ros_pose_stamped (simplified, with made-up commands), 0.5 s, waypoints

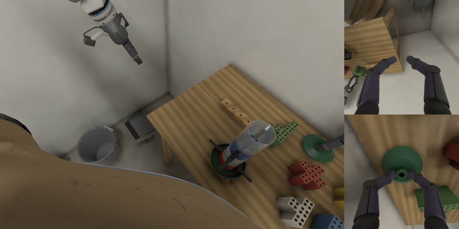R 471 -399 40, 8 7 -99, -71 70 0, 21, tips 0 -19 145, 0 18 146. L 424 300 232, 26 -22 -94, 64 77 0, 21, tips 0 19 146, 0 -19 146. Base. Head 23 60. Camera 80 26 593, 46 20 -87, 39 -92 0
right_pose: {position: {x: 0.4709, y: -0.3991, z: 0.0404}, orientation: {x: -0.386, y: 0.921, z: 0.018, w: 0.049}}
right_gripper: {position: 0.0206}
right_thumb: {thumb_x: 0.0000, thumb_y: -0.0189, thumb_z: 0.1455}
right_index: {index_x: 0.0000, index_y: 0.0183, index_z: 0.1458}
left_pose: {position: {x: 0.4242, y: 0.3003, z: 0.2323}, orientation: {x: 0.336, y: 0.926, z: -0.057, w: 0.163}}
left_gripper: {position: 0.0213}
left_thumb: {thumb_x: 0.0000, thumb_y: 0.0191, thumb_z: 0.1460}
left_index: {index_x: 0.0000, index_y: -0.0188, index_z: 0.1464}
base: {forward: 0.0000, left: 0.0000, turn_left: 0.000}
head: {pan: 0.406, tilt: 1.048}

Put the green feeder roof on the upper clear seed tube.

right_pose: {position: {x: 0.4527, y: -0.3723, z: 0.2340}, orientation: {x: -0.386, y: 0.921, z: 0.018, w: 0.049}}
right_gripper: {position: 0.0056}
right_thumb: {thumb_x: 0.0000, thumb_y: -0.0062, thumb_z: 0.1413}
right_index: {index_x: 0.0000, index_y: 0.0011, index_z: 0.1390}
left_pose: {position: {x: 0.4240, y: 0.3003, z: 0.2324}, orientation: {x: 0.336, y: 0.926, z: -0.058, w: 0.163}}
left_thumb: {thumb_x: 0.0000, thumb_y: 0.0187, thumb_z: 0.1461}
left_index: {index_x: 0.0000, index_y: -0.0195, index_z: 0.1464}
